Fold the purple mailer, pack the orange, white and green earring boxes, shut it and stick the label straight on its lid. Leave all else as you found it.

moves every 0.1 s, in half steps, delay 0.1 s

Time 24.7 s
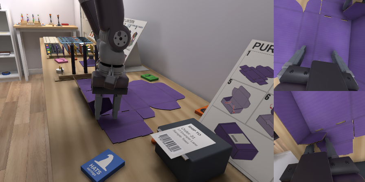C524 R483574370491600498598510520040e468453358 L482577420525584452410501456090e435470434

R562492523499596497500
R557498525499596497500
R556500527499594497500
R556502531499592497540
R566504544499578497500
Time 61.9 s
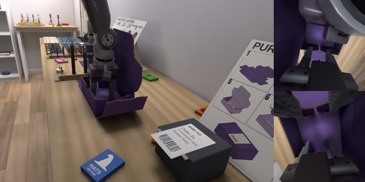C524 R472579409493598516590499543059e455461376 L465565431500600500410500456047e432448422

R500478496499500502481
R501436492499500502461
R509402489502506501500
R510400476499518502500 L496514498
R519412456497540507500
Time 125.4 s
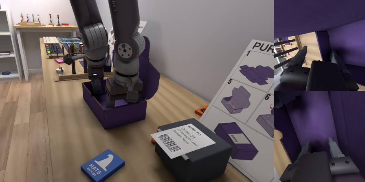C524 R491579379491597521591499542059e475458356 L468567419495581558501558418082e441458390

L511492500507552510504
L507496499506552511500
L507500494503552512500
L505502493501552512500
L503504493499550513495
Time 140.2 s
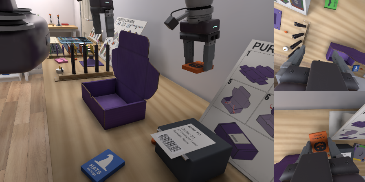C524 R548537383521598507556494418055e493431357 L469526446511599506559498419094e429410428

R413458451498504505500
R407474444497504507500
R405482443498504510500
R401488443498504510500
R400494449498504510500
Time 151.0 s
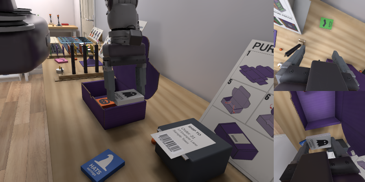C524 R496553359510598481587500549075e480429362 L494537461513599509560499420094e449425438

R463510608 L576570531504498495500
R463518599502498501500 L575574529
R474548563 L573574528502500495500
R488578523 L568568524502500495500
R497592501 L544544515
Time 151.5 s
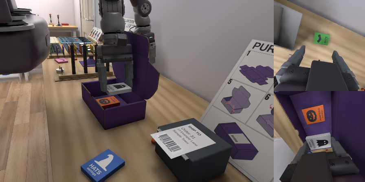C524 R488561384510598481587500550075e472435381 L516557471515598511560500420094e464447444

R499588497 L518516504503500497500
R497564497
R495538498
R496516498
R498506499500500500512
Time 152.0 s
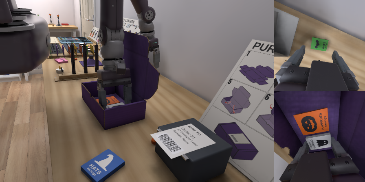C524 R487578384510598482587501550075e476452387 L520561472516598513561500420094e467454445

hold
hold
hold
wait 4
R500500496
hold
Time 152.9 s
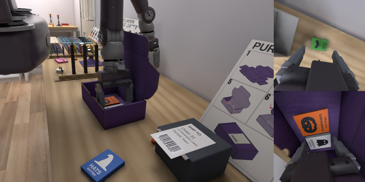C524 R487578384510598482587501550087e476453388 L520561472516598513561500420094e467454445

R499500497
hold
hold
L505536502
L511574505
L510580507
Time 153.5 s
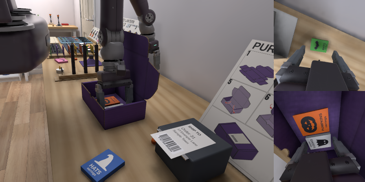C524 R487578384510598482587501550087e476453387 L521566472516598513561500420094e468457445

L508560506
L503536503
L500518500
L499506497
hold
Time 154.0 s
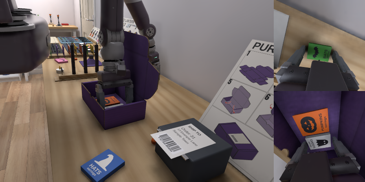C524 R488578384510598482587501550087e476453387 L523578474516598513561500420094e471470447

hold
L500498500500500500497
hold
L498498499500500500497
hold
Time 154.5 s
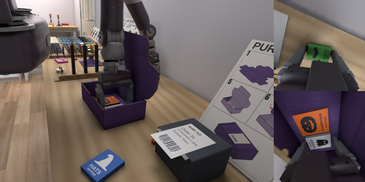C524 R488578384510598482587501550087e476453387 L523578474516598513561500420091e471471447

L497498497500500500497
hold
L499496497500500500497
hold
L498498499501500498497
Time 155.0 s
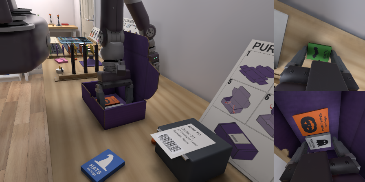C524 R488578384510598482587501550087e476453387 L523578474516598512561500420082e471470447

L498498499
L498498499500500500497
hold
L499498497500500500497
hold
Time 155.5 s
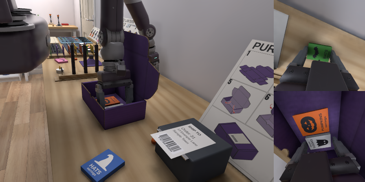C524 R488578384510598482587501550087e476453387 L523578474517598512561500420076e471470447

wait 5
L499496497
hold
hold
L498498499
R499492497 L498496499
R499456497 L496486498
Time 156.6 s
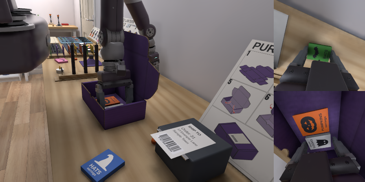C524 R488578384510598482587501550087e476453387 L523578474517598512561500420075e471470447

R499418497500500500497 L493472495
R501398492502500501500 L489450491
R505400478504500506497 L480432487
R516422453508502512500 L461424480
R528444427511502520497 L439426475
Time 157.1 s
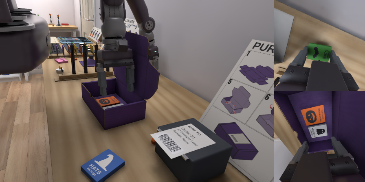C524 R488559382509598483586501550081e474435380 L520569473517598513561500420075e469461446

R538460414514502522500 L422436470499502502500
R543468412515502520497 L412446468499504502500
R547476414511502516500 L407452468499504502500
R552478416510500511497 L403454468
R561480420510500507500 L402464465499504502500
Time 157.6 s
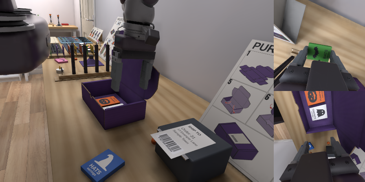C524 R497549364493600494586509549075e486425356 L504555466518598512559500419075e458438442

R568484430509502504497 L402474459
R580490461507502505500 L404484455499504502500
R586494494507500505497 L404490451
R560498509504500502500 L403498447499504502500
R524498506501500498497 L401502437
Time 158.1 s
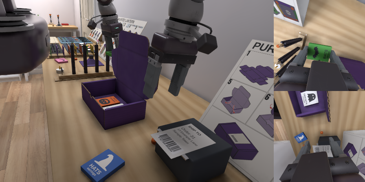C524 R518545350485599503586511550066e495427341 L478547454518598512556500417075e444426436

L409502429499504502500
R498498499501500498497 L421504422500504500500
L449506412499504502500e449506447
R500500500500500500497 L481508404499504502500e490502454
L514510403499504502500
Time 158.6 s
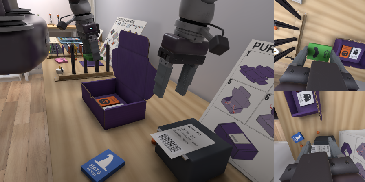C524 R521545350485599504586510550060e496428341 L459547438518598512554500416075e422428421

R500500500500500500497 L539512406
L553512410497502501500
R498498499500500500497 L557512411
L559516410498502499500
L560518413
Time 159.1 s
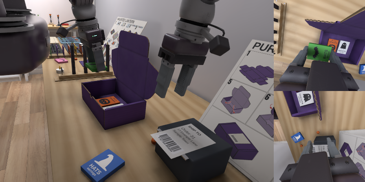C524 R521546350485599504586511550051e496429341 L469550411517598511552501415075e431431409

L561522416
L560526419
R497498501 L539546445
L516566479
L501574498
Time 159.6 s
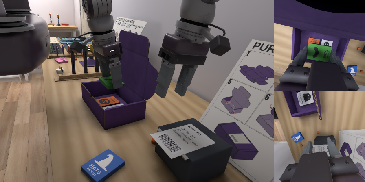C524 R521546350485599504586511550051e496428341 L483556392517598511552501414075e444440397

L497568501
L497552501
L497534501
L498518499
L498508499500502500512
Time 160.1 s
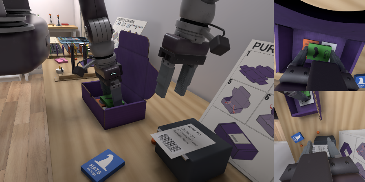C524 R521545350485599504586511550051e496428341 L484573391518598511552500414075e448454395

hold
hold
hold
L497498501
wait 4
R496496505 L497500503
L496500505
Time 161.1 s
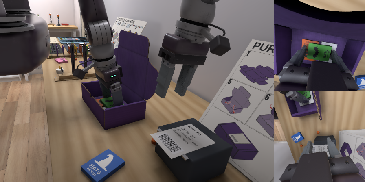C524 R521546350485599504586511550051e496429341 L485574391518598511551500414087e448455395

R497498503
L497498501
hold
hold
R497490501e502492501 L497492501e504492500
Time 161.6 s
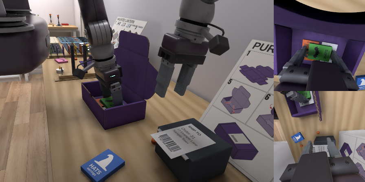C524 R521545351485599504586511550051e496428342 L484574391518598511551500414087e448455395

R497476501e502478501 L497478501e504478500
R497462501e502464501 L497462501e503462499
R497450501e497454501 L497450501e500452500
R497444501e494450499 L497444501e499446502
R497448501e496454500 L497450501e500452500
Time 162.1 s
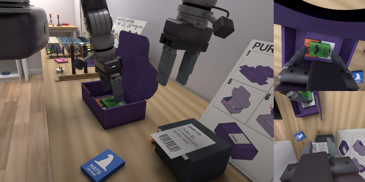C524 R521537351485599504586511550051e496422341 L484566391518598511551500414087e448448395

R496456500e500460500 L497458501e502458501
R497460501e502460501 L499460502e502460501
R497458501e502460501 L499458502e500458500
R497458501e502460501 L497458501e500460500
R497456501e502458501 L496456500e500458500
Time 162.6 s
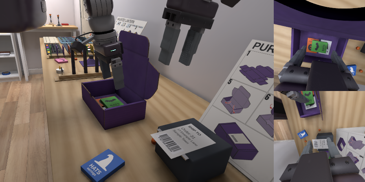C524 R521525351485599504586511550051e495410341 L484555392518598511551500414087e448436395

R497460501e504460502 L496460500e503460499
R497470501e507466503 L497470501e503470499
R497486501e507482503 L499486502e503486499
R497494501 Le500496500
hold
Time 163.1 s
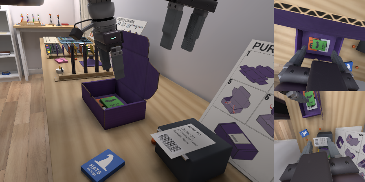C524 R521519351485599504586511550051e496401342 L484548392518598511551500414087e449428395

hold
L496496500
hold
B492499503
B477497509
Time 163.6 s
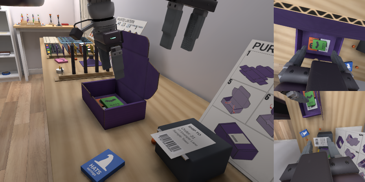C524 R521518351485599504586511550051e496401342 L484548392518598511551500414087e448428395

B462495516
B451493521
B448492521
B453493519
B465495515
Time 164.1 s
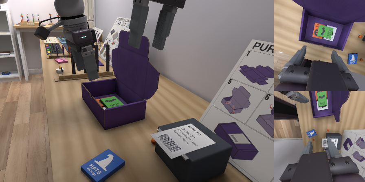C524 R502518345486599504583510555051e481401335 L463547383518598512556500417087e430427386

B481498508
hold
L510502507
hold
hold
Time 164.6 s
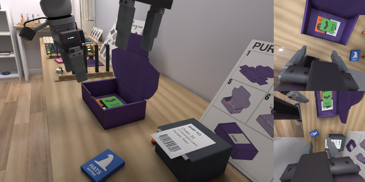C524 R499519344485599503581511557051e474402333 L459548382516598512558500418087e422428382

hold
hold
hold
hold
hold
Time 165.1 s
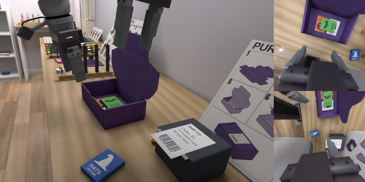C524 R498518343485599503582511557051e474401333 L458547381517598512558500418087e422428382

hold
hold
Re500500500 Le489506503
Re501500498 Le478512506
Re502502501 Le474514511
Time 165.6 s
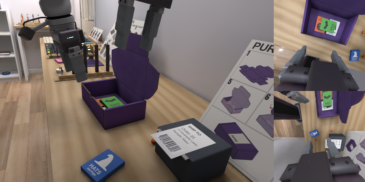C524 R498518344485599503582511557051e474401333 L458548381517598512558500418087e421428382

R499500502e501500503 L498498504500502500460e474514511
R528504511504504497500e504502502 L502494530500528504460e502496526
R568508521510508494500e512512499 L508488566498562512460e542472548
R589510528515512492500e535538494 L511486585499580515500e573458562
R594512528515512492500e522522496 L511484588500584516500e585460566
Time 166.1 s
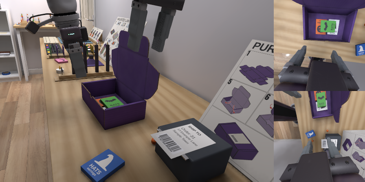C524 R507519347488599508584506554051e476404332 L459546390514599506533501405075e421427388

R570508522510508494500e520522497 L510484583501578514484e571470566
R531504510506504497500e512516499 L506486576500572513500e543484564
L504486573501570512500e515494560
L500484580497572505500
L495482588492574498500
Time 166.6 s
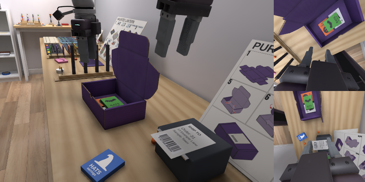C524 R519521350491598515586500550051e482410332 L461543411504600500467501406044e434420406

R497498501 L493482589487568491500
L486484581482558483500
L489484578477552479500
L502482581475548475500
L524484581473540474500
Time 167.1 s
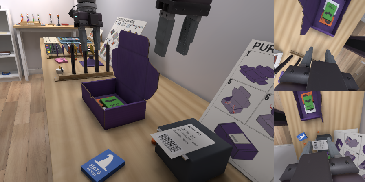C524 R519521350491598515586500550051e482410331 L459538433513597480423497437044e424421426

L557490572473522479500
L567496552481508485500
L540498526490502493500
L513498505
hold
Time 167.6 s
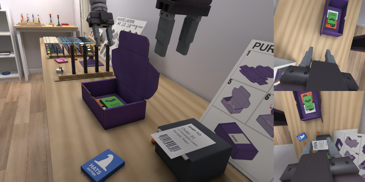C524 R519521351491598515586500550051e482410331 L470537447522590462414499449044e422432440

L496498495
hold
hold
hold
hold
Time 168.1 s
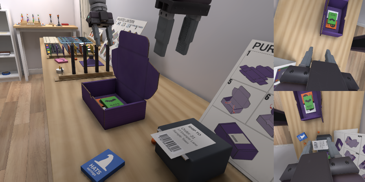C524 R518521350491598515586500550051e482410331 L469537447522590462414500449044e422432440

hold
hold
R497498496 L497496496
R497498496
hold
